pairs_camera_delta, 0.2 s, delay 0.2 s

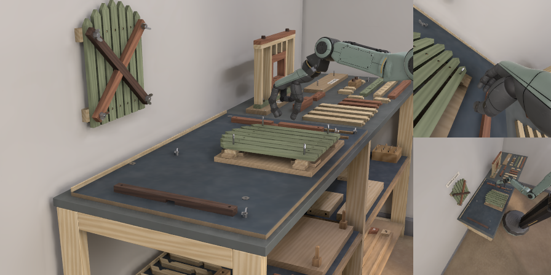R 265 -81 1926, -3 95 32, -83 -20 52, 37, tips 19 28 149, 31 83 150, 8 84 150, -13 48 80. Base. Camera 580, -2 -96 -29

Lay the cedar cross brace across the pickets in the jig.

position x=+1 y=-2 z=+16 rotation rx=+0.0 ry=+23.6 rz=+6.5 grip=-1 thumb thumb_x=+0 thumb_y=+0 thumb_z=+0 index index_x=+0 index_y=+0 index_z=+0 middle middle_x=+0 middle_y=-1 middle_z=-1 ring ring_x=+0 ring_y=+0 ring_z=-1
